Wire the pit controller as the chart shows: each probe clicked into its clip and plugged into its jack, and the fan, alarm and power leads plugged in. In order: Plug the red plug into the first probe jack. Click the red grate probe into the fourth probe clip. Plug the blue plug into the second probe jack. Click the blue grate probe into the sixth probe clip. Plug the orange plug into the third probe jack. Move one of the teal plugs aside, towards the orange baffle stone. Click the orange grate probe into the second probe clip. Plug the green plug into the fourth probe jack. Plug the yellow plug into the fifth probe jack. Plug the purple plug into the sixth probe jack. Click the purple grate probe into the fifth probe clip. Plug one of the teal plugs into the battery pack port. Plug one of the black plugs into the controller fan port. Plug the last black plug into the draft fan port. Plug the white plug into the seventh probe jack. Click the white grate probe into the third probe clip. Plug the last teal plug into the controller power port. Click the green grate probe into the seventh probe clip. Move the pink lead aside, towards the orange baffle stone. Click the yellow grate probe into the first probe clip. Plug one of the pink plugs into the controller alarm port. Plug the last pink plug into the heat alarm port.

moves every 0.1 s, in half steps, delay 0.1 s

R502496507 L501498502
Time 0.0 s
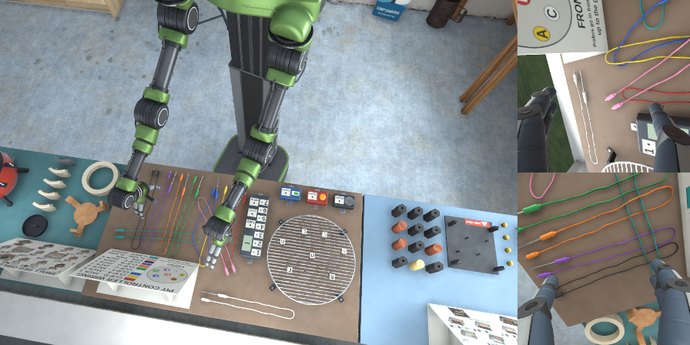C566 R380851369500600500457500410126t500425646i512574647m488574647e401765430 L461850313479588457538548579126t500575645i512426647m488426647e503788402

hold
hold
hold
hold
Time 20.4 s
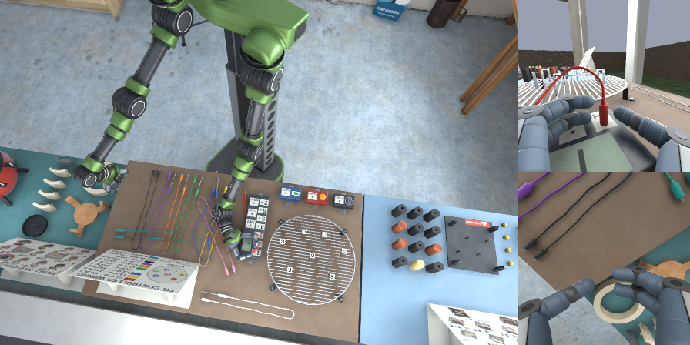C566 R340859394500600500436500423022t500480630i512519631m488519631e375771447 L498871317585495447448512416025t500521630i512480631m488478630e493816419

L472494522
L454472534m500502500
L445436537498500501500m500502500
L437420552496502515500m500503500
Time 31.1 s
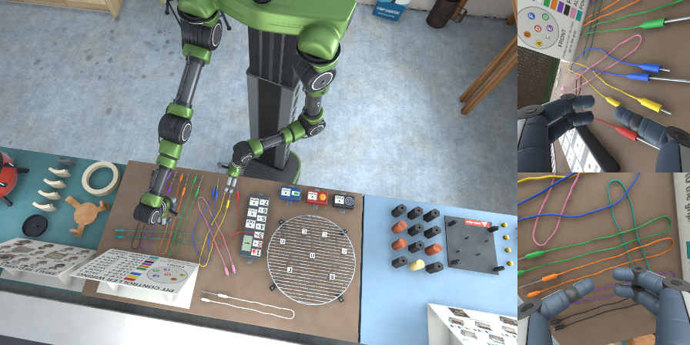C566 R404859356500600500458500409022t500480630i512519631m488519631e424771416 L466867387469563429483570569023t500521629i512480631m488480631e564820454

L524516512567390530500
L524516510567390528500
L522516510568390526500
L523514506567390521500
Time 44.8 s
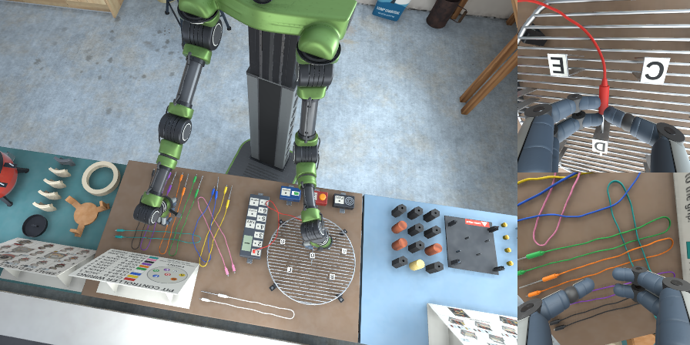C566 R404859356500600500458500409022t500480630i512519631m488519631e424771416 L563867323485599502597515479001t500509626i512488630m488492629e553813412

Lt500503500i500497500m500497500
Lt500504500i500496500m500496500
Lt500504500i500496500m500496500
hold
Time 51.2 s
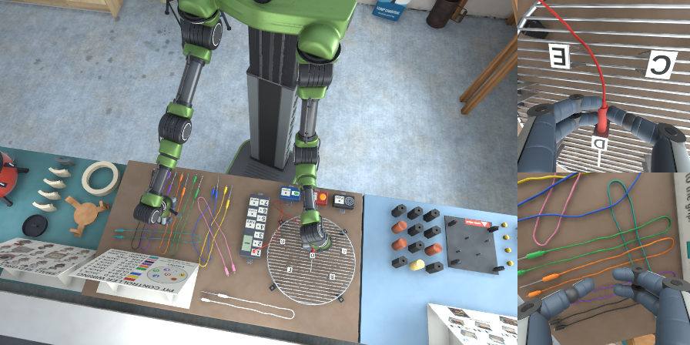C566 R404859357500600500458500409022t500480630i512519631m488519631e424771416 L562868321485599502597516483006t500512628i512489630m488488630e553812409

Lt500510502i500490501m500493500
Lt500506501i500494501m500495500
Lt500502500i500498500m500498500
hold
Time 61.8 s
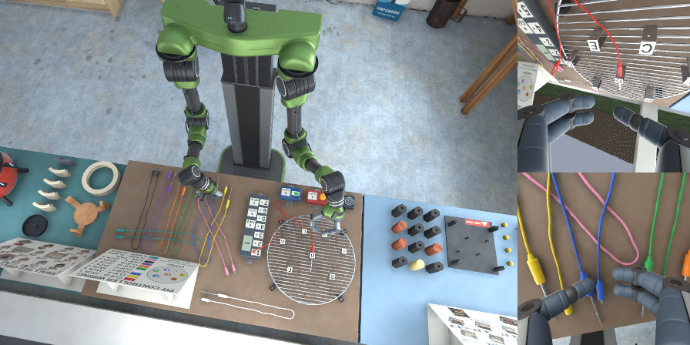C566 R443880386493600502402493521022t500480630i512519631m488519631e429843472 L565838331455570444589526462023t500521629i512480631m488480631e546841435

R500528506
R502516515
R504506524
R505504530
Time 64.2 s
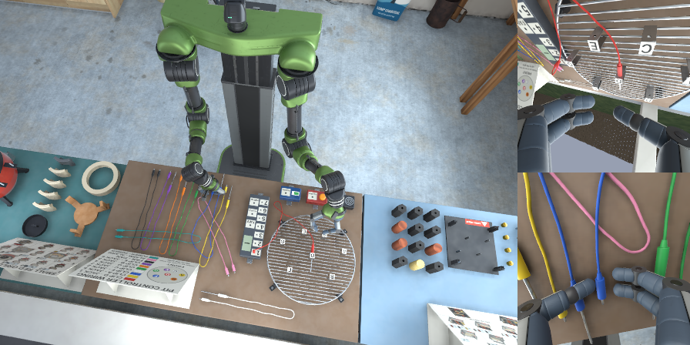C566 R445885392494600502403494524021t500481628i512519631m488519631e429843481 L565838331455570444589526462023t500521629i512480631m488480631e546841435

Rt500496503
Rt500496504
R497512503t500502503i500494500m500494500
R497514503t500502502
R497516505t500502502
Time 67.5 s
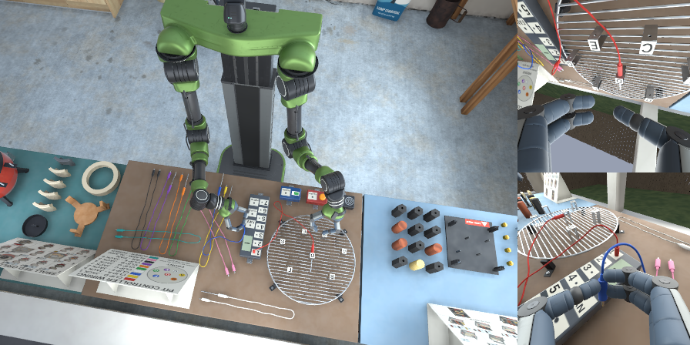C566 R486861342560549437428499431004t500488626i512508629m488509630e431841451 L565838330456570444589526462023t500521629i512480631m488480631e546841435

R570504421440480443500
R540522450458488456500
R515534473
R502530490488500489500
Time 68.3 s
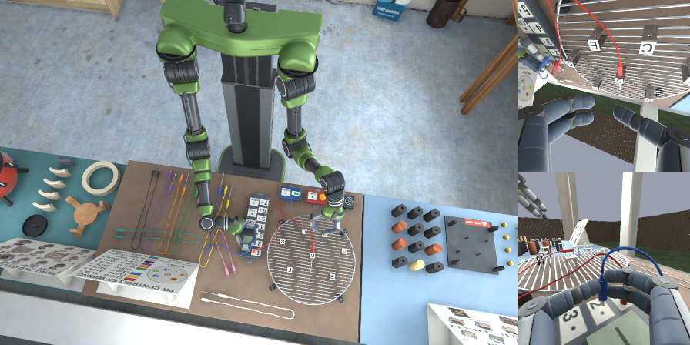C566 R500864326578499437437492423004t500488626i512508629m488509630e435831427 L565838331455570444589526462023t500521629i512480631m488480631e546841435

hold
hold
hold
R497506505501500502500
R496514507505502503500
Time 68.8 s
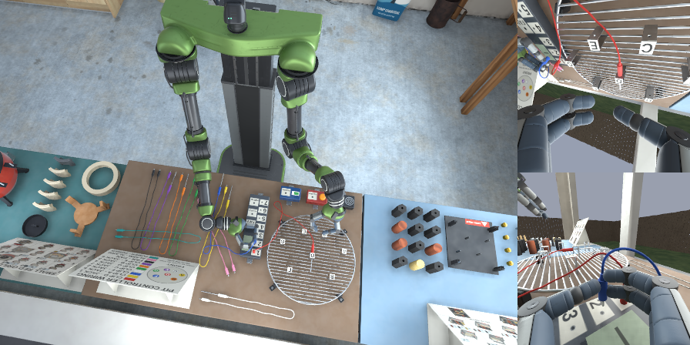C566 R500864326578500437437491423004t500488626i512508629m488509630e435831427 L565838330455570444589526462023t500521629i512480631m488480631e546841435

R497516505
R499512504503500503500
R502506500
R502504499
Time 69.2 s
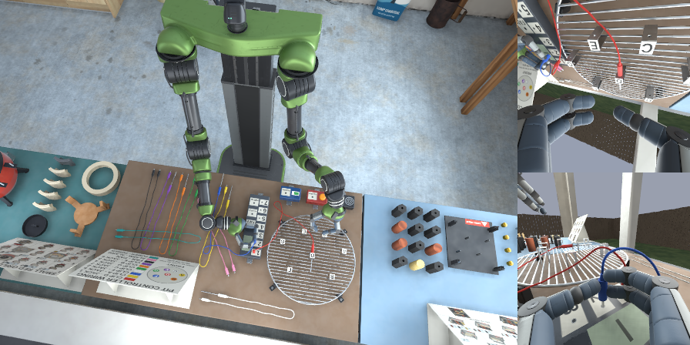C566 R500867326577502437437492423004t500488626i512508629m488509630e435831427 L565838331455570444589526462023t500521629i512480631m488480631e546841435

R502504500
hold
R499502504
R497502503499500498500
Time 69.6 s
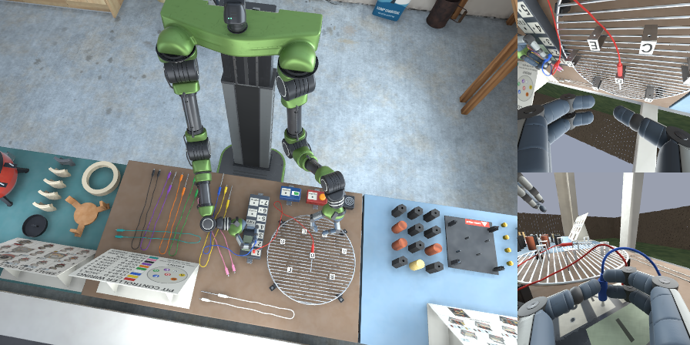C566 R501868326578503437437492422004t500488626i512508629m488509630e435831426 L565838330455570444589526462023t500521629i512480631m488480631e546841435

R497502503
hold
hold
hold
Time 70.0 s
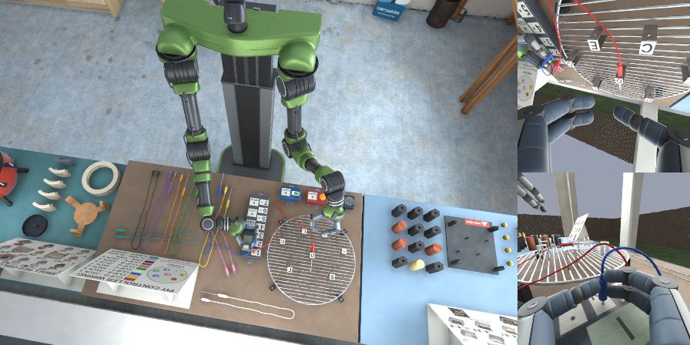C566 R500868326578502437437492422004t500488626i512508629m488509630e435830426 L565838331455570444589526462023t500521629i512480631m488480631e546841435

R497502503
R497504503499500498500
R497508505
R499510506
R499514506
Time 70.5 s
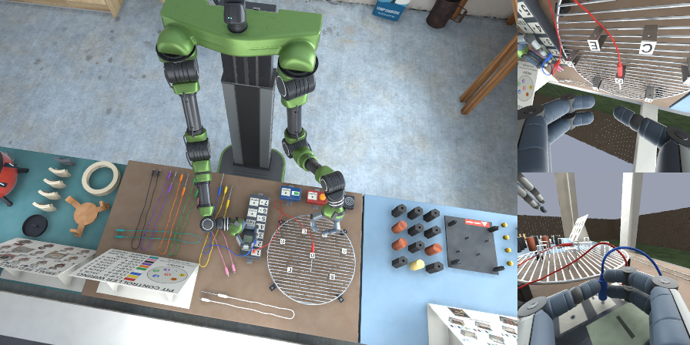C566 R500869326578501437437492422004t500488626i512508629m488509630e435830425 L565838331455570444589526462023t500521629i512480631m488480631e546841435

R499516506
R499514506
R498516508
R498520508
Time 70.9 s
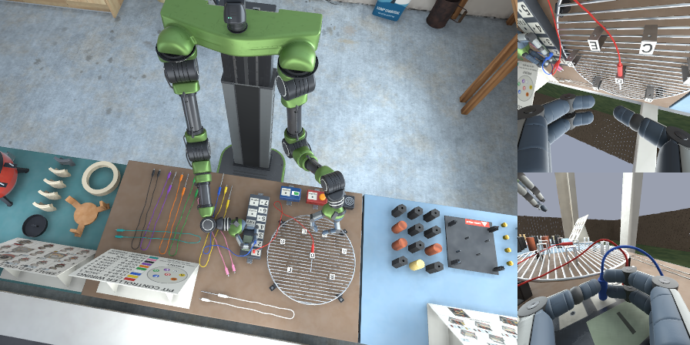C566 R500870326578500437437492423004t500488626i512508629m488509630e436830424 L565838331455570444589526462023t500521629i512480631m488480631e546841435

R498522508
hold
hold
R499512506t500508496i500491495m500490495
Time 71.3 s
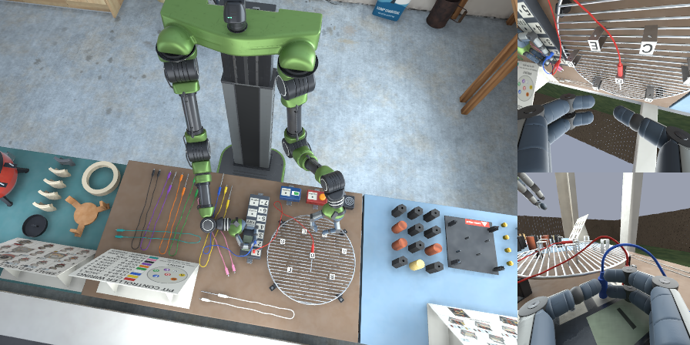C566 R500871326578500437437492423003t500488626i512509630m488509630e436829423 L565838331455570444589526462023t500521629i512480631m488480631e546841435

hold
hold
hold
R499506506t500507497i500492496m500492496
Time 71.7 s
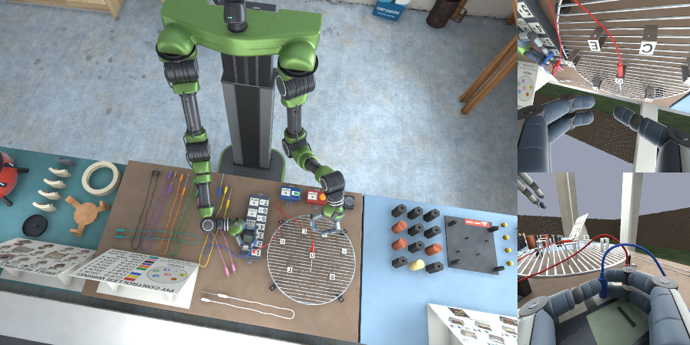C566 R500871326578501437437492423003t500489626i512509630m488509630e436829423 L565838331455570444589526462023t500521629i512480631m488480631e546841435

R499500504t500501500i500499498m500499498
Rt500494503i500508500m500507500
R499500504t500491503i500510500m500510500
Rt500491503i500511501m500510501
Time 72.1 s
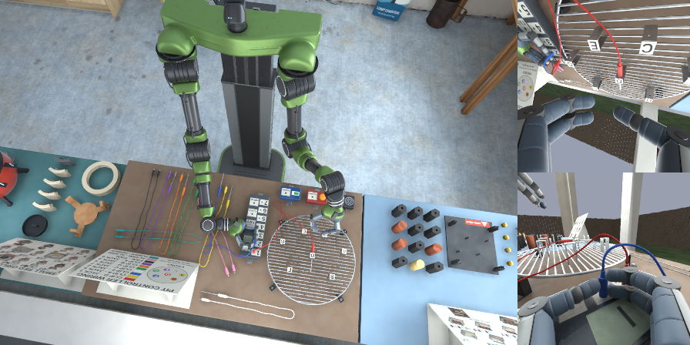C566 R500872326578501437437492423006t500487627i512510630m488511630e436829424 L565838331455570444589526462023t500521629i512480631m488480631e546841435

Ri500506501m500506501
Rt500498500m500502500
hold
R489496512t500501500 L487494509497500503500
R471492526 L466484520491502512500
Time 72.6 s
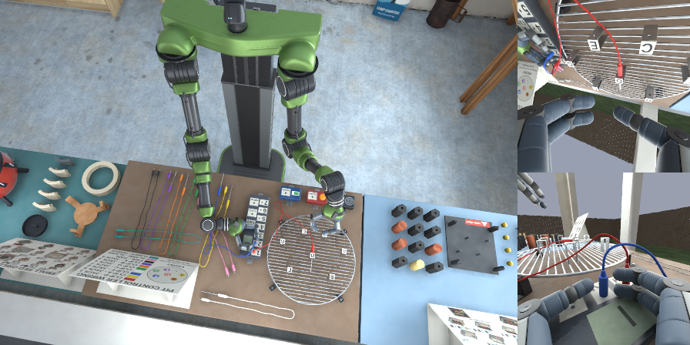C566 R500872327578501437437492422023t500479629i512520631m488519630e435829424 L565838331455570444589526462023t500521629i512480631m488480631e546841435

R455468538 L432472538484504523500
R446430542 L395456556478506536500
R431414526499506504500 L369444568476510545500
R407426491499516510500 L358436571476512552500
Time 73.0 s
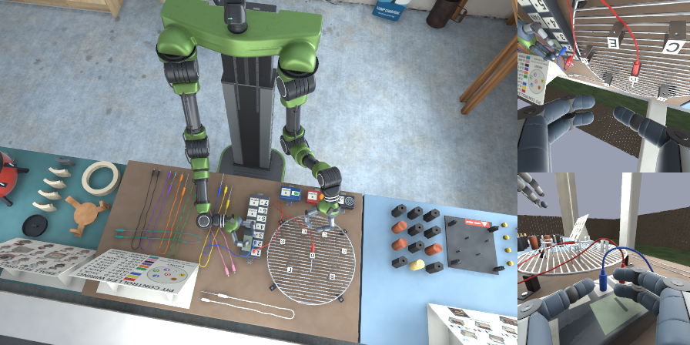C566 R495868331578501437437492422022t500480630i512520631m488519630e433834433 L557834335448561440585532459023t500521629i512480631m488480631e543842442

R384452460502524517500 L355434572478514554500
R367474441505530520500 L354434570481516557500
R356484440505532520500 L354434572487518561500
R353490446507534520500 L355432574492520564500
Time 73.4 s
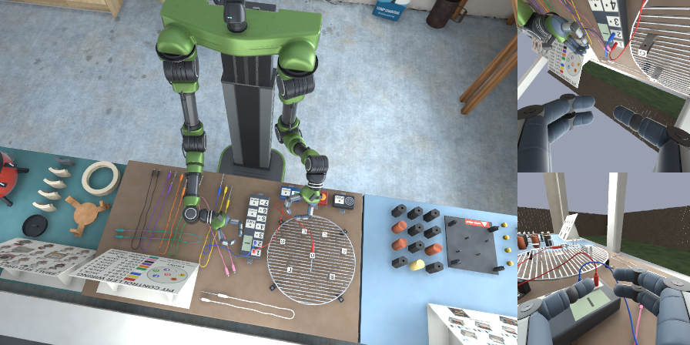C566 R478858327570508429430488429022t500480630i512520631m488519630e428837439 L533823345430536438571548448023t500521629i512480631m488480631e537843457

R348492455510536519500 L356434577497524567500
R346494463510536519500 L362436580501526568500
R344498470512536518500 L380446572505524561500
R342502478512536518500 L409460557508520550500
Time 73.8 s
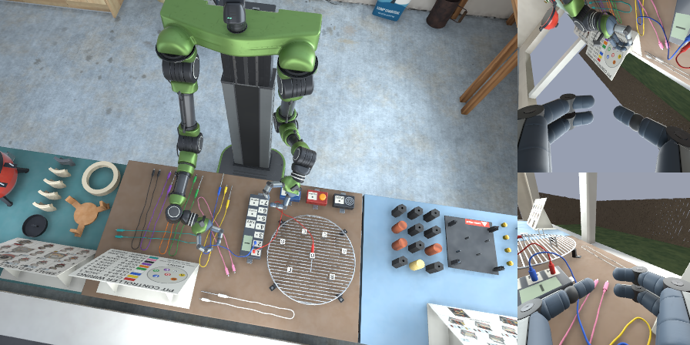C566 R457857318557517419421483441022t500480630i512520631m488519630e423836438 L512814355418510444548565441023t500521629i512480631m488480631e535841471

R342504486514536516500 L441474538506514534500
R342506495514536516500 L470486521503508519500
R344508503517536515500
R345510510517536515500
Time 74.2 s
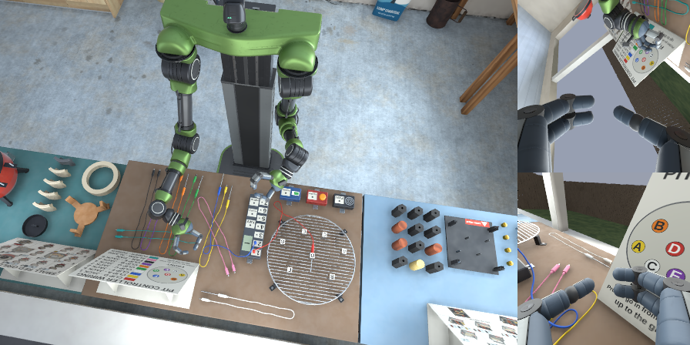C566 R427858314536529411412478458022t500480630i512520631m488519630e418836439 L497807364413488453522576439023t500521629i512480631m488480631e536840478

R347514518517536513500 L500500502
R351514524518534511500
R371514527516530508500
R403512525513524505500
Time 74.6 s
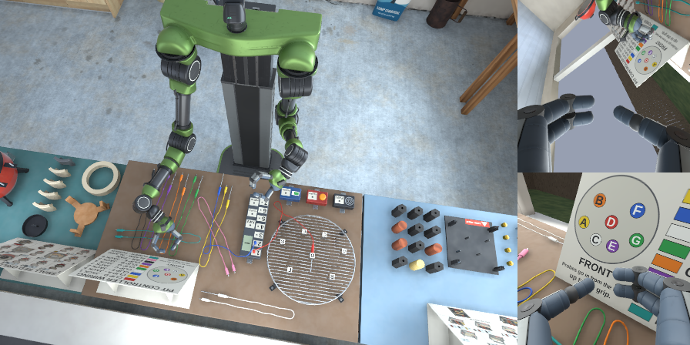C566 R402861316516539409407475473022t500480630i512520631m488519630e414836440 L496806365412487453521577439023t500521629i512480631m488480631e536840478

R437508519509516504500
R468504510
hold
hold
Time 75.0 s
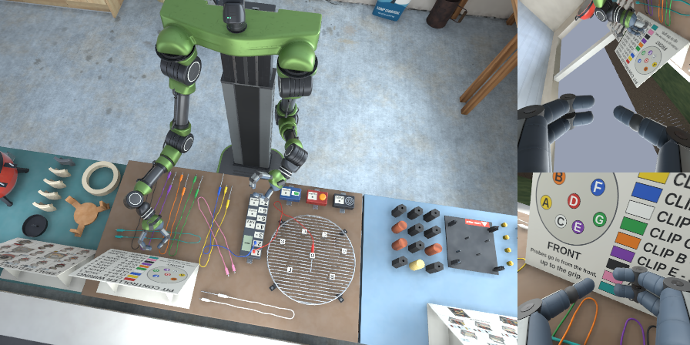C566 R389863319505545411405474481022t500480630i512520631m488519630e411836441 L496806365412487454521577439023t500521629i512480631m488480631e536840478

R500498502 L501498502
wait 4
R504498501 L503500503
hold
hold
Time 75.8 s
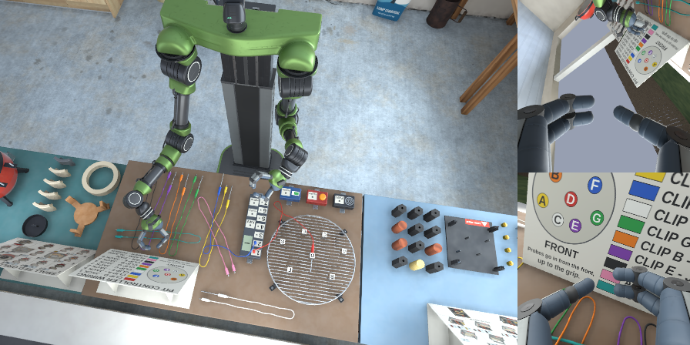C566 R388863319504545411405473482022t500480630i512520631m488519630e411836441 L496806365412487454521577439023t500521629i512480631m488480631e536840478

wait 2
R501494502 L501496502
R500486502e500488500 L501486502e501490496
R500472502e500474500 L501474502e500476498
R500458502e500458500 L502458500e500460498
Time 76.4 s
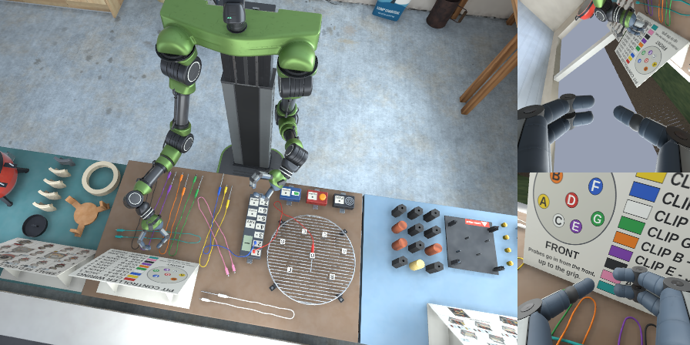C566 R388862319504545411405473482022t500480630i512520631m488519630e411835441 L496806365412487454521577439023t500521629i512480631m488480631e536840478

R501444502e500448498 L501446502e501450496
R501432502e500444498 L501432502e501448490
R501434502e500444498 L501434502e500446492
R502438500e500444498 L501438502e501446494
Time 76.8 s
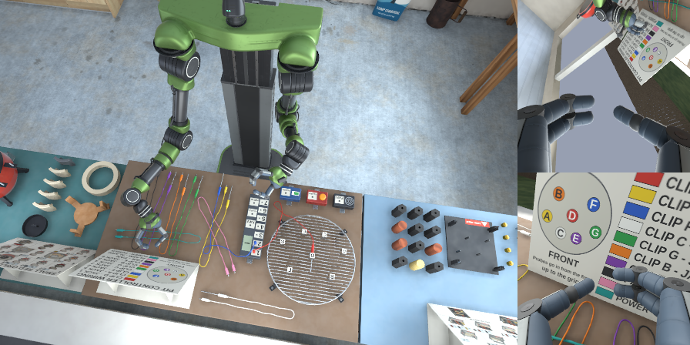C566 R388854319504545411405473482022t500480630i512520631m488519630e411828441 L497798365412487454521577439023t500521629i512480631m488480631e536833477

R502442500e500444498 L500444502e501446496
R502444500e500444498 L500446502e500446498
R501444502e500444500 L501446502e500446498
R501444502e500444500 L501444502e500446498
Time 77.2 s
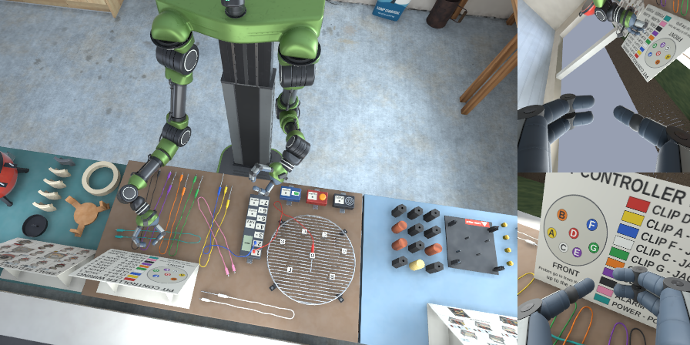C566 R388845318504545411405473482022t500480630i512520631m488519630e411819441 L496788365412487454521577439023t500521629i512480631m488480631e536824477

R500442502e500444500 L501444502e500446498
R500442502e500444500 L501444502e500446498
R500444502e500444498 L501444502e500446498
R501444502e500444500 L501444502e500446498
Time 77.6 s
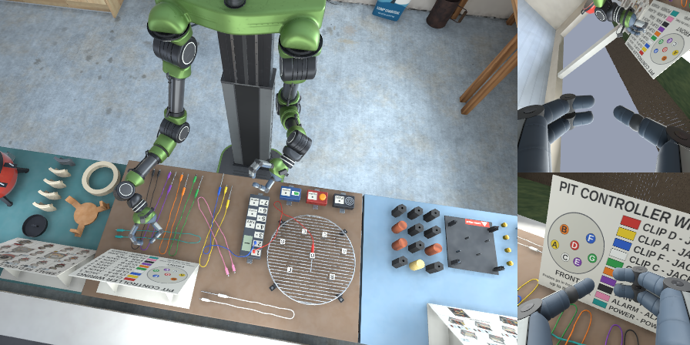C566 R388836319504545411405473482022t500480630i512520631m488519630e411811441 L496779365412487454521577439023t500521629i512480631m488480631e536815477

R501444502e500444500 L501446502e500444500
R501444502e500444500 L501444502e500444500
R501444502e500444498 L501446502e500444500
R501452502e500444500 L501452502e499444504
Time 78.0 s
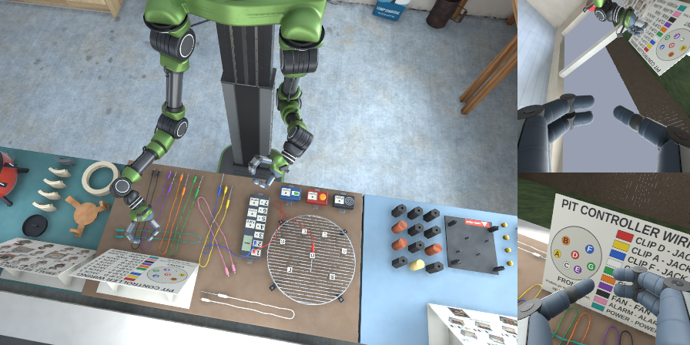C566 R388827319504545411405473482022t500480630i512520631m488519630e411802441 L496771365412487454521577439023t500521629i512480631m488480631e536806477

R501464502e500452500 L501464502e500450506
R501478502
hold
hold
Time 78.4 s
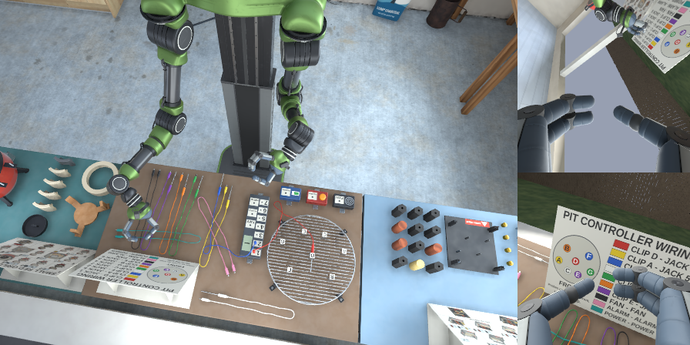C566 R388821319504545411405473482022t500480630i512520631m488519630e411794441 L496764365412487454521577439023t500521629i512480631m488480631e536798478

hold
hold
B499505501
B498513503
B497522504
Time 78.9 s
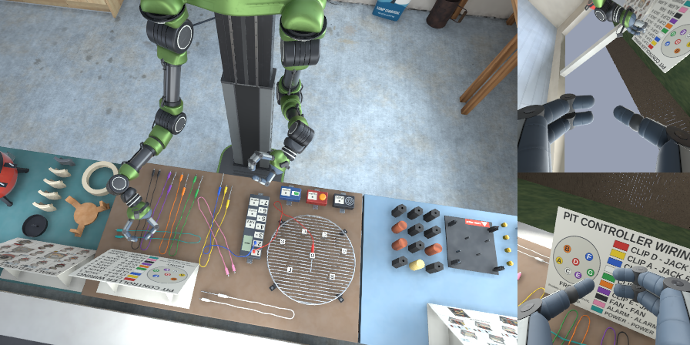C566 R389821318505545411405474482022t500480630i512520631m488519630e412793441 L497764365412487453521577439023t500521629i512480631m488480631e537798478

B496530506
B494539508
R508496500 B493546509
B492552510
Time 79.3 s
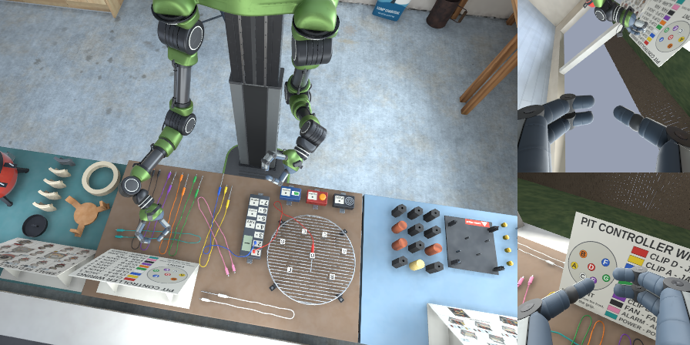C566 R404821316506545411406474480022t500480630i512520631m488519630e426794439 L511764364413487452522577440023t500521629i512480631m488480631e549798478

B491557512
B490561513
B490564513
B489566513
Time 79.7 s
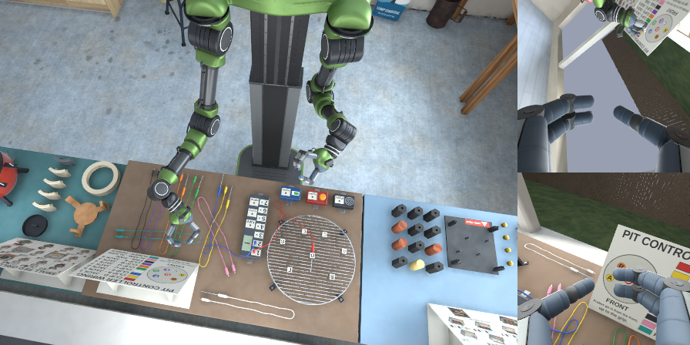C566 R435821313509545411406474477022t500480630i512520631m488519630e452793437 L540764365415487449524577440023t500521629i512480631m488480631e574798480

B489567514
B490566514
B490564513
B490560512
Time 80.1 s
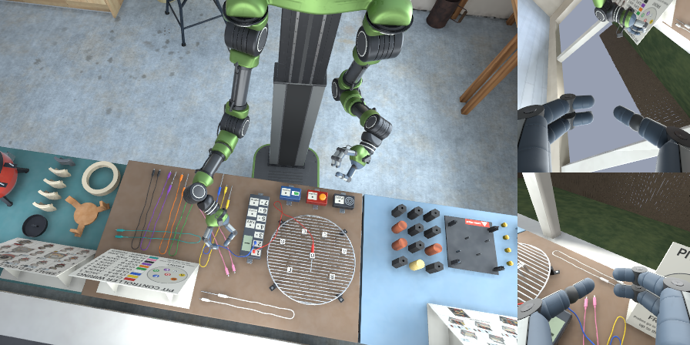C566 R467820311512545412407473473022t500480630i512520631m488519630e483793435 L570764367417487446526577441023t500521629i512480631m488480631e603798484

B491556511
B493550510
B494544509
B494536507
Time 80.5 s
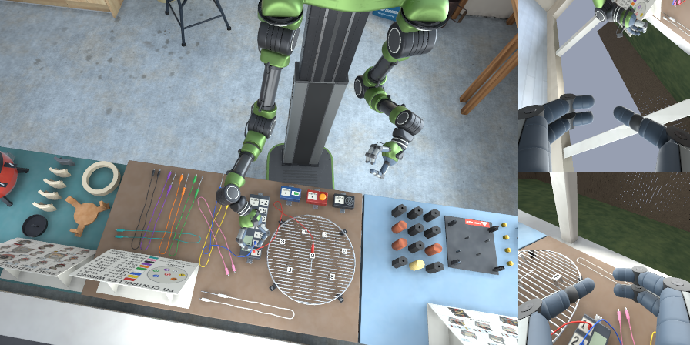C566 R499820311515545412408473470022t500480630i512520631m488519630e509793435 L601764370419487443528577442023t500521629i512480631m488480631e628798488

B495528506
B497519504
B499510502
hold
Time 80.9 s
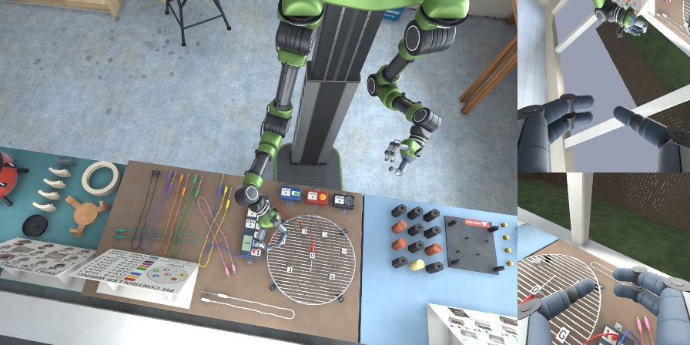C566 R519820311517545412409473468022t500480630i512520631m488519630e523793435 L619764372420487441529577443023t500521629i512480631m488480631e641798490

hold
hold
hold
hold
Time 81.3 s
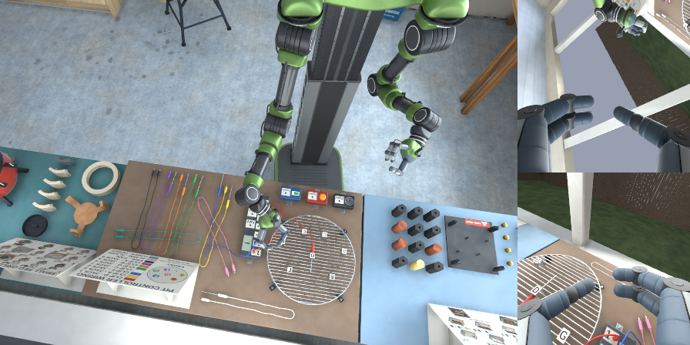C566 R518821310517545412409474468022t500480630i512520631m488519630e524793435 L618764372420487441530577443023t500521629i512480631m488480631e642798490

hold
R489510520506502501500
R469526540512506501500
R443546568522512502500
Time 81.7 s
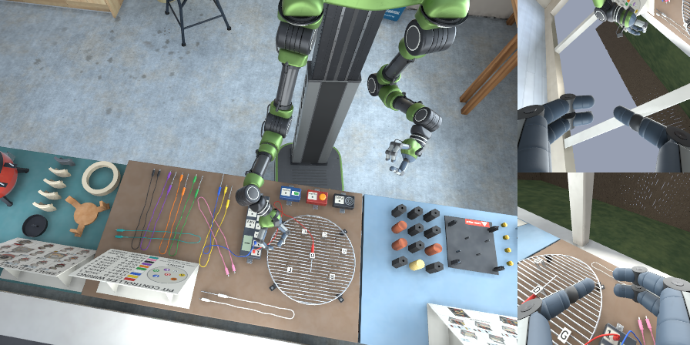C566 R519821311517546413409473468022t500480630i512520631m488519630e524793435 L619764372420487441530577443023t500521629i512480631m488480631e642798490

R426560588529516501500
R415570604534520503500
R411574611539522502500
R413574614541524502500
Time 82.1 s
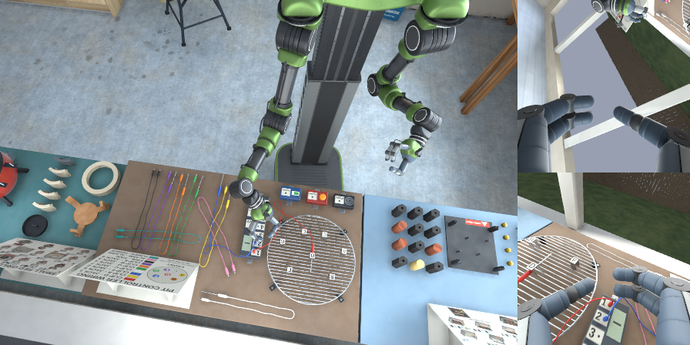C566 R508830323510558419407477472022t500480630i512520631m488519630e523796442 L619764372420487441530577443023t500521629i512480631m488480631e642798490

R413574614541524500500
R411574611544526499500
R411574613544528499500
R411574613546530497500
